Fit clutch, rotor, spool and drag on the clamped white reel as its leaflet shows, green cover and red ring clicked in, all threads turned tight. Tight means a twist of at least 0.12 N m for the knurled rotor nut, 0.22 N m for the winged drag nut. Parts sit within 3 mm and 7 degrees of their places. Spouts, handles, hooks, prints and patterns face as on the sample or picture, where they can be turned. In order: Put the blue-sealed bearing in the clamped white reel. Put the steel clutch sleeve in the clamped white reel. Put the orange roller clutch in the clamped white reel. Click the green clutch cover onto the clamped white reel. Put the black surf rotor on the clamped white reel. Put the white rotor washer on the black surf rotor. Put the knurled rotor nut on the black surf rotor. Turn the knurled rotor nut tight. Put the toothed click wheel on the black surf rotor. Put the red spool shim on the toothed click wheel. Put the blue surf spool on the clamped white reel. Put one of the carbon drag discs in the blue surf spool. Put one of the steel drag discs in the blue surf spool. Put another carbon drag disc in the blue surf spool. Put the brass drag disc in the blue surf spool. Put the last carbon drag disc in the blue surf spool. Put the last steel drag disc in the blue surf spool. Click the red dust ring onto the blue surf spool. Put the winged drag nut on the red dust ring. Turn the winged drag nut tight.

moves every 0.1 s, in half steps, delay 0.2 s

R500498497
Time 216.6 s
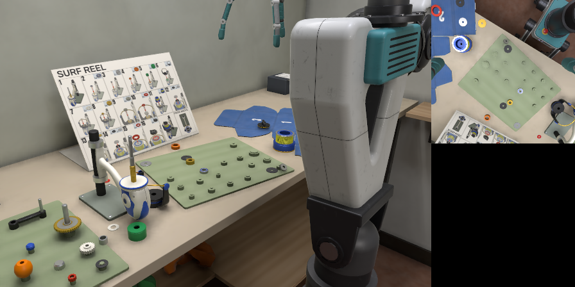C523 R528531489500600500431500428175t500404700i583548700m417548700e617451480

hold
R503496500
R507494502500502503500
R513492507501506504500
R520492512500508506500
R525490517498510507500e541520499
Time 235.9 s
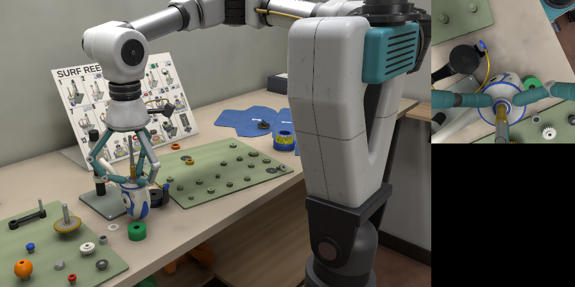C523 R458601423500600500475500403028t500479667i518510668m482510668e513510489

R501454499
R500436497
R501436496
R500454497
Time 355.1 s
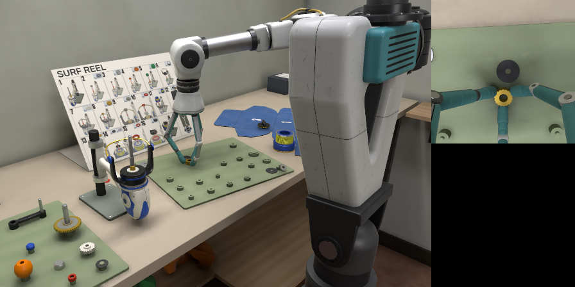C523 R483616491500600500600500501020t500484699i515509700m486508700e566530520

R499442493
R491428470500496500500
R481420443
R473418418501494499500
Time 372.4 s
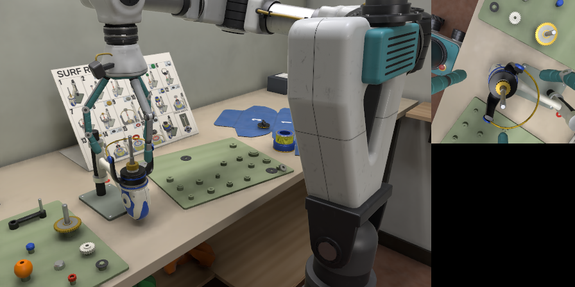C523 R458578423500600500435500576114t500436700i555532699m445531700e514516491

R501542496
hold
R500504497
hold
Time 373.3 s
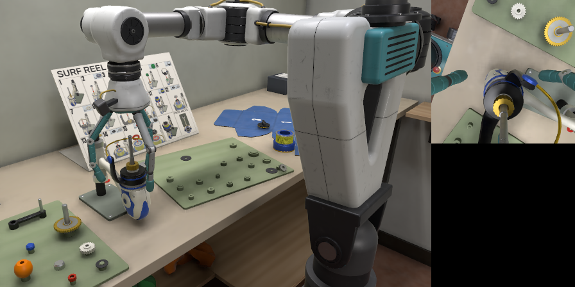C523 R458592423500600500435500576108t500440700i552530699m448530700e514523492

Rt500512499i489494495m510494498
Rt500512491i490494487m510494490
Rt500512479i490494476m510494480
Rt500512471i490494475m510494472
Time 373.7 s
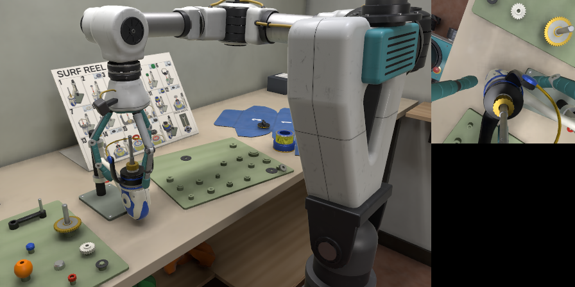C523 R458592423500600500435500576074t500456699i536521696m462522698e514523492

Rt500511479i491495483m509495479
Rt500511490i492496493m508495490
Rt500502497i498499496m503499496
Rt500512494i487492493m513492493
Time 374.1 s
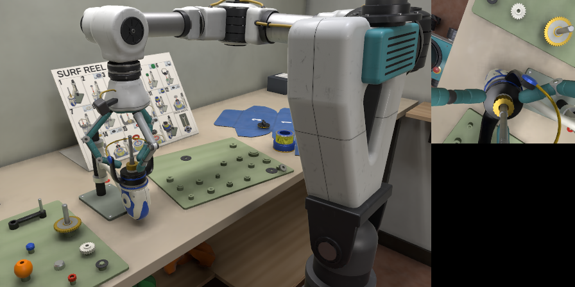C523 R458591423500600500435500576041t500473668i523513668m476514668e514523492

Rt500502499i498499499m502499499
Rt500509497i491495497m509495497
R500504497t500496503i505503504m496503504
R500510497
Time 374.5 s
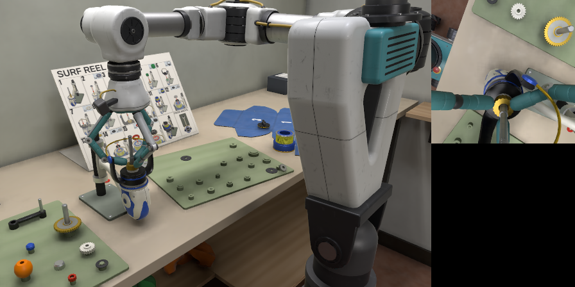C523 R458591423500600500435500576023t500481665i515509664m484509665e514523492

R500514497t500495503m494503504
Ri507503504m493503504
Ri508503505m492504505
Ri509504506m491504506
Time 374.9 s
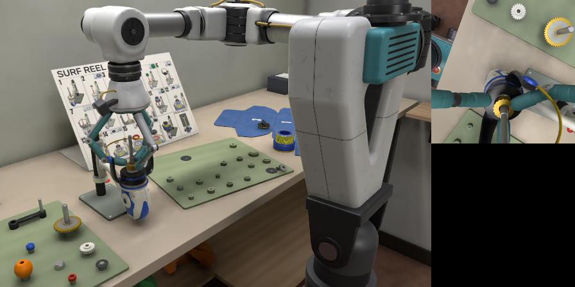C523 R458592423499600500435500576024t500478667i514509664m486509663e514523492

Ri510504507m490505507
Ri511505508m489505508
Ri503502502m488505509
R501506501t500498500i498500498m486507510
R501500501i497499497m485508511
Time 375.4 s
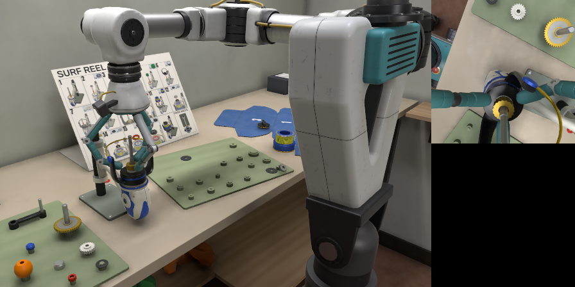C523 R458592422499600500435500576031t500478667i523513670m485509662e514523492

R501496501t500499500m484509512
R501496501m484509511
Rm504498497
Rm509495494
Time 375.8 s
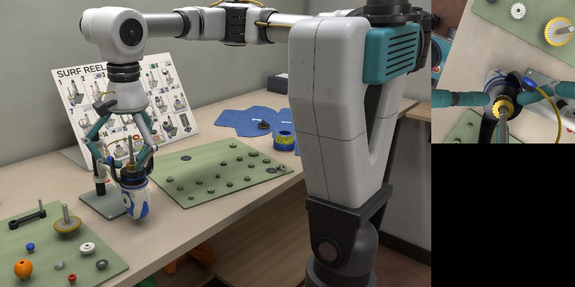C523 R458592423500600500435500576041t500476668i521512668m472515672e514523492

Rm509495495
hold
R500500497m502499499
R500506497
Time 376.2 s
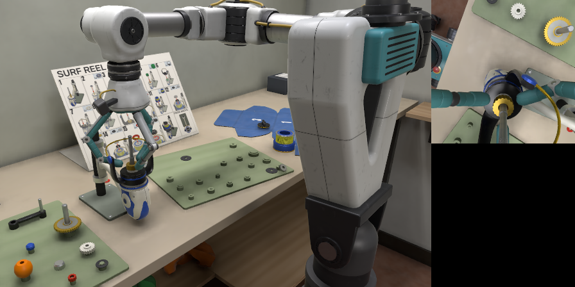C523 R458592423500600500435500576036t500476668i521512668m477513669e514523492

R500512497
R500512497
hold
hold
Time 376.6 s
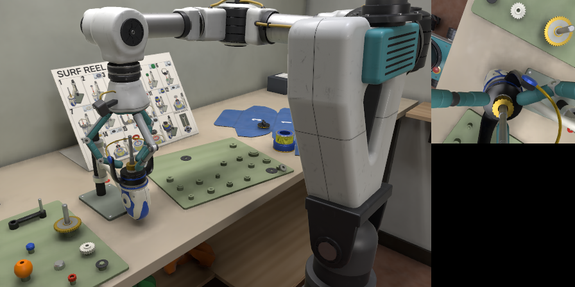C523 R458592423500600500435500576035t500476668i521512668m479512668e514523492

hold
R500500497500502500500t500502500i498499500m502499500
R500500497500506500500t500508500i493496500m507496500
R500500497500512500500t500504500i497498500m503499500
R501498499500524500500t500503498i496498498m504498498
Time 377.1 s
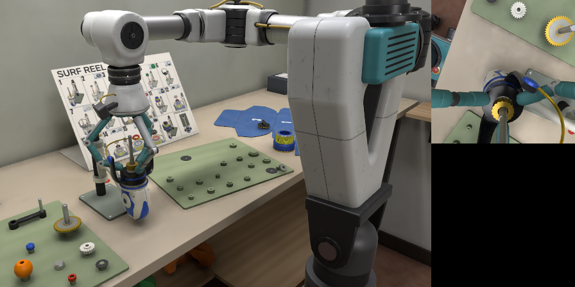C523 R458593423500600500435500576034t500477667i520512668m480511668e514524492

R501498499500550500500t500505497i494496497m507496497
R500498497500576500500t500506497i493496497m507496497
R500498497500604500500
R500498497501620499500
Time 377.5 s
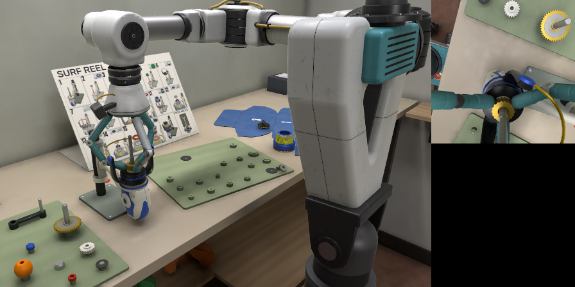C523 R458594423500600499446500584022t500483666i515509666m485509666e514524492

R500498497501632499500
R500498497500634500500t500505498i494497497m506496497
R500498497500636500500
R500498497500636500500
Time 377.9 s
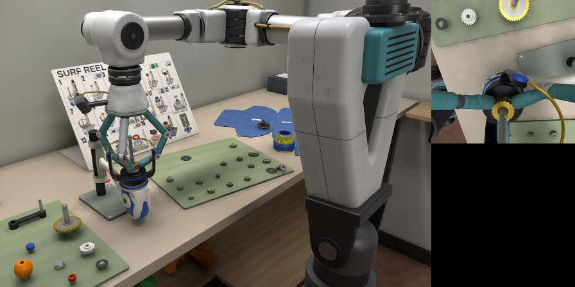C523 R458594423500600500508500600020t500483666i514508666m486508667e514524492

R500498497500636500500
R500498497500636500500
R500498497500636500500
R500498497501636499500
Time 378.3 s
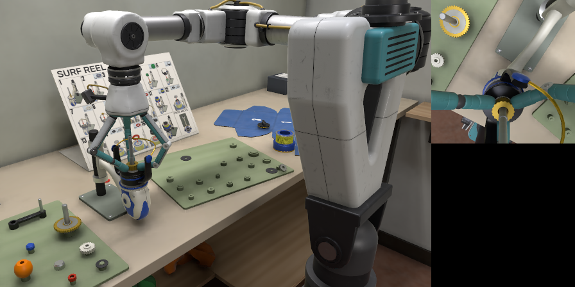C523 R458594423500600500576500565020t500484666i514508666m486508667e514524492

R500498497501636499500
R500498497501636499500
R500498497500638500500
R500498497500638500500
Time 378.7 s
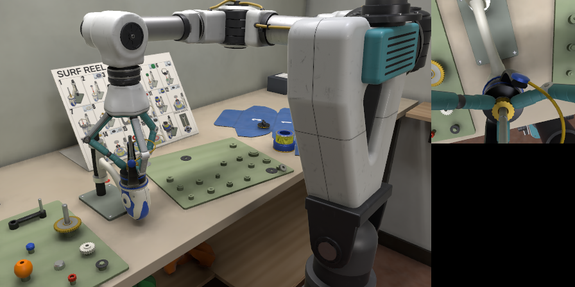C523 R458594423500600500600500492020t500484666i514508666m486508667e514524492

R500498497500636500500
R500498497500636500500
R500498497500636500500
R500498497500636500500
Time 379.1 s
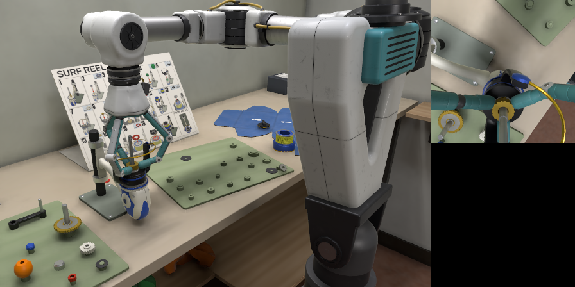C523 R458594423500600500564500423020t500484666i514508666m486508667e514524492

R500496497501636499500
R500496497501628499500
R500498497500592500500
R500498497500550500500
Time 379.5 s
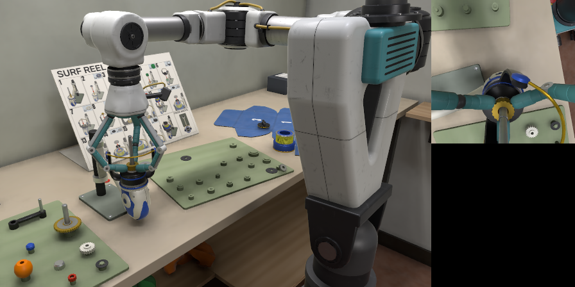C523 R458594423500600500491500400020t500484666i514508666m486508667e514525492

hold
hold
hold
hold
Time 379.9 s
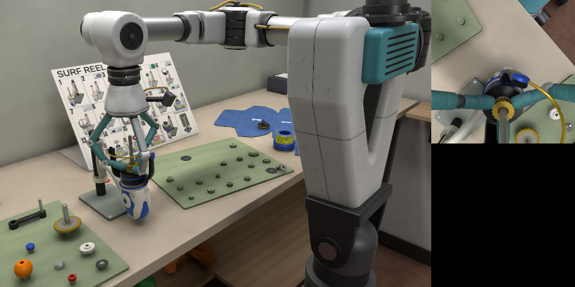C523 R458594423500600500452500412020t500484666i514508666m486508667e514525492

R500498497500496500500t500504498m505496497
R500498497500490500500t500502499i498499499m502499499
R500498497500466500500t500499500i501500500m500501500
R500496497500440500500t500499500i501501500m499501500
R500498497501408501500t500498500i502501500m499501500
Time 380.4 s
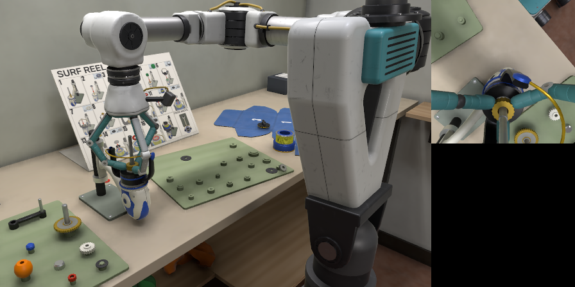C523 R458594423500600499455500411021t500483666i515509667m486508667e514525492

R500498497501386501500t500498500i502501500m498501500
R501498496500372500500t500497500i502501500m498501500
R500498497500368500500t500499500
R500498497500366500500t500499500m498501500
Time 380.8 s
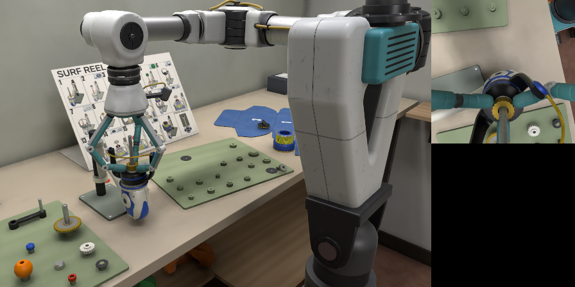C523 R458594423500600500506500400026t500480667i517510667m484509667e514525492

R501498499501366501500i501500500
R501498499501366501500
R500500497500366500500
R500500497500366500500
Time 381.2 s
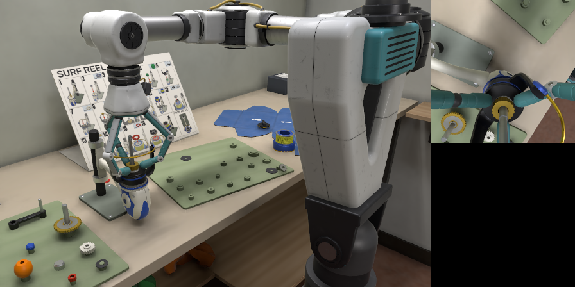C523 R458593423500600500574500433029t500479667i518511667m482511667e514524492

R500500497500366500500
R500498497500364500500
R500498497501364501500t500499501
R500498497500364500500i501500501
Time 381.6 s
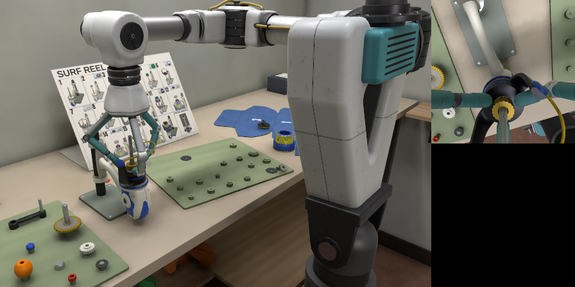C523 R458594423500600500600500504030t500479667i518511667m482511667e514524492

R500498497500366500500
R500498497500366500500
R500498497500366500500
R500498497500366500500
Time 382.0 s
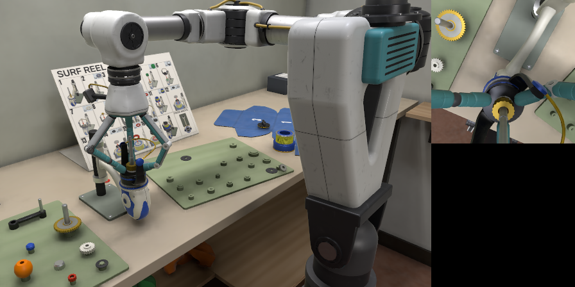C523 R458594423500600500567500574031t500478668i519511668m482511667e514524492

R500498497500366500500
R500498497500366500500
R500498497500364500500
R500498497500364500500
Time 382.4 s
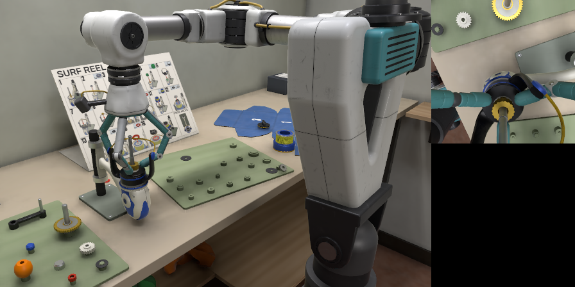C523 R458594423500600500496500600031t500478668i519511668m482511667e514524492

R500498497500364500500
R500500497500366500500
R500500497500366500500
R501500499500366500500
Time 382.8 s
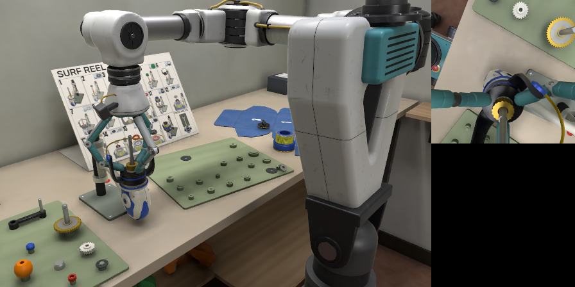C523 R458593423500600500426500568031t500478668i519511668m482511667e514524492

R501498499500366500500
R500498497500366500500
R500498497500372500500
R500498497500408500500
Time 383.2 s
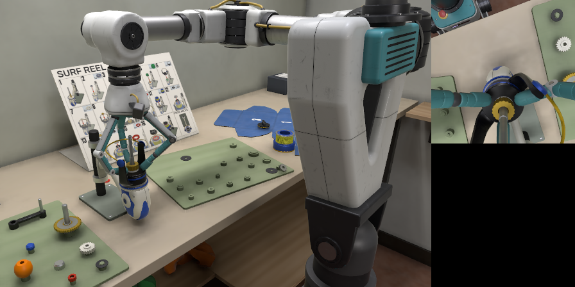C523 R458594423500600500400500497031t500478668i519511668m482511667e514524492

R500498497500450500500
hold
hold
hold
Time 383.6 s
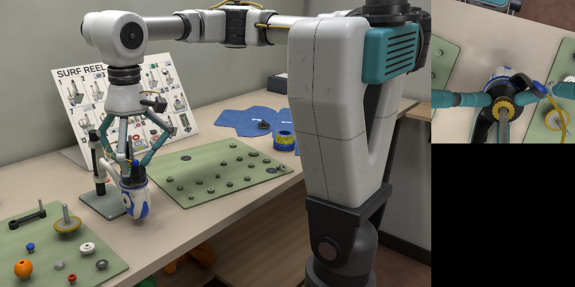C523 R458594423500600499414500449031t500478668i519511668m482511667e514524492

hold
hold
R500498497500502500500t500502500i498499500m502499501
R500498497500506500500t500505500i495498500m504498501
R500498497500514500500t500505500i495498500m504498500
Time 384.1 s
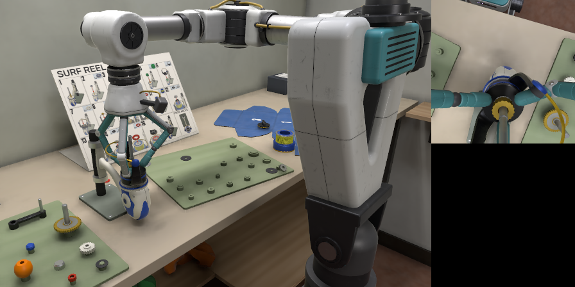C523 R458594423500600499414500449031t500478668i519511668m482511667e514524492

R500498497500524500500t500505500i495498500m505497500
R500498497500548500500t500501499i499499499m501499499
R500500497500576500500t500503498i496498498m503498498
R500500497501602499500t500505497i493496496m506496496
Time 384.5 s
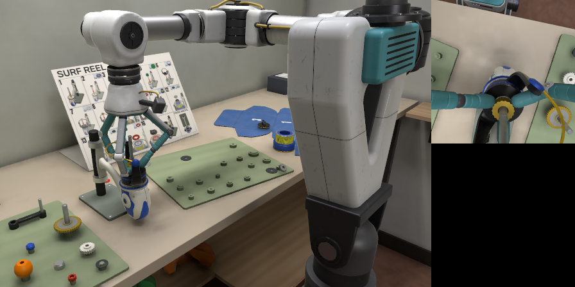C523 R458593423500600499410500457022t500483668i515509668m485509668e514524492

R501498496501618499500t500507496i492496495m508495495
R500498497501628499500m507495496
R500498497501632501500
R500498497501632501500
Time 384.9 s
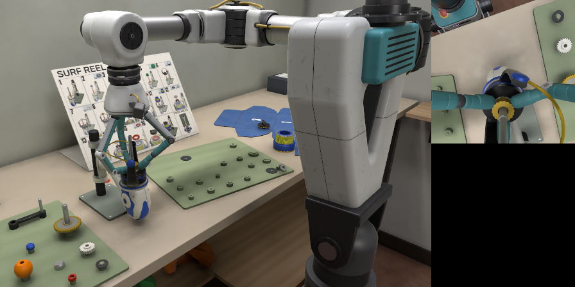C523 R458594423500600500401500514020t500484667i514508667m486509667e514524492

R500498497500632500500
R500498497500632500500
R500496497500632500500
R500496497500632500500
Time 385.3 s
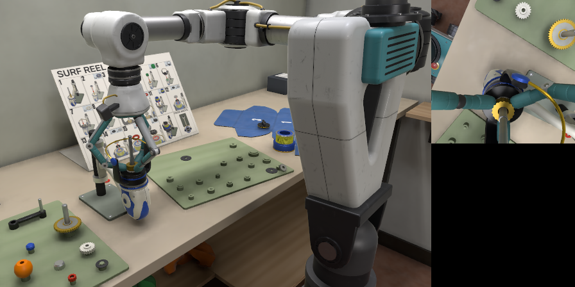C523 R458594423500600500438500578020t500484667i514508667m486509667e514524492

R500496497500632500500
R500498497500632500500
R500498497500632500500
R500498497500632500500
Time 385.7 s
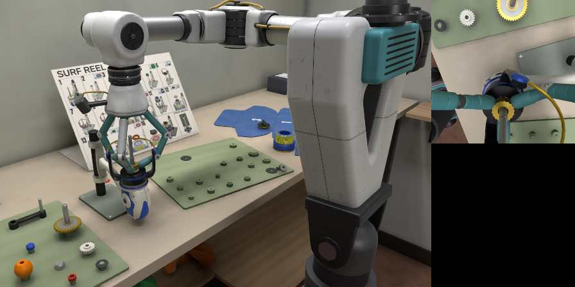C523 R458594423500600500510500600020t500484667i514508667m486509667e514524492

R500496497500632500500
R500496497501632499500
R500496497501632499500
R500496497501632499500
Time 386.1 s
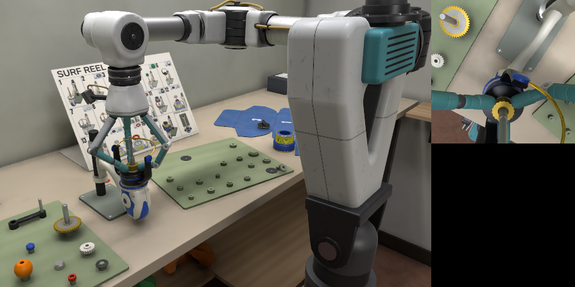C523 R458594423500600500576500565020t500484667i514508667m486509667e514525492

R500496497501632501500
R500496497501632501500
R500496497500632500500
R500496497500632500500
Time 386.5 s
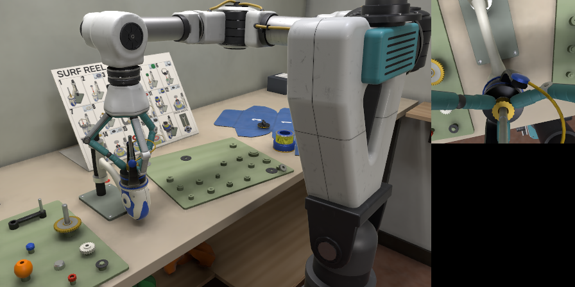C523 R458594423500600500600500494020t500484667i514508667m486509667e514525492

R500496497500632500500
R500496497500632500500
R500496497500632500500
R500496497500632500500i492497496m506494496
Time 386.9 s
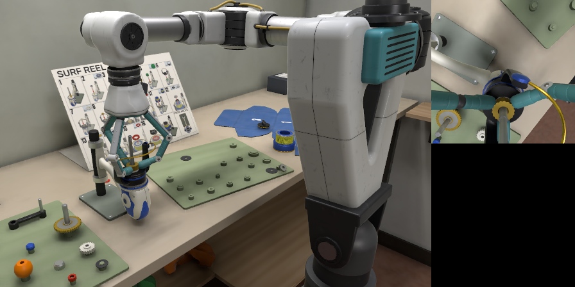C523 R458594423500600500568500427020t500484667i515508667m486509667e514525492

R500496497501632499500
R500496497501632499500
R500496497500624500500
R500496497500590500500
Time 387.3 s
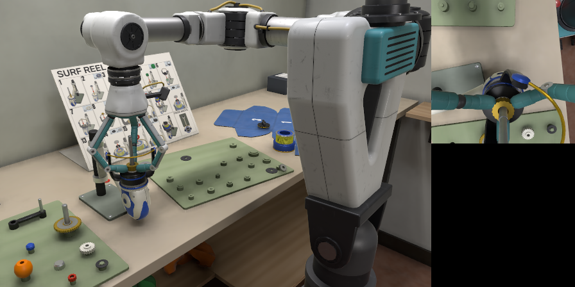C523 R458594423500600500498500400020t500484667i514508667m486508667e514525492

hold
hold
hold
hold
